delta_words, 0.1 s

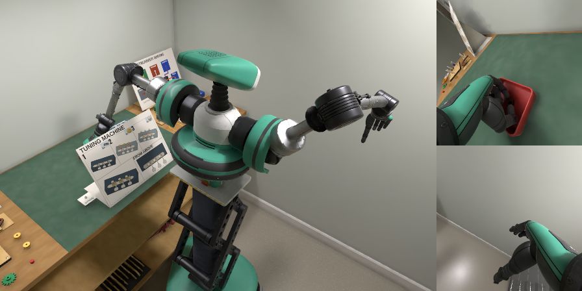R 621 674 956, 0 100 0, 60 0 80, 96, tips 15 -12 123, 21 106 124, 4 106 125, -13 107 122, -28 104 102. L -625 1087 1240, 0 100 -1, 84 1 54, 8, tips 18 -30 107, 18 -64 108, 7 -43 73, -10 -39 64, -22 -40 58. Base. Camera 1092, 3 62 78, 100 -5 0

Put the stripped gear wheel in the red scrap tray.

R right 0 L up 10 open 1t500501500i500500500m500500500r500499501l501500501 B500500500
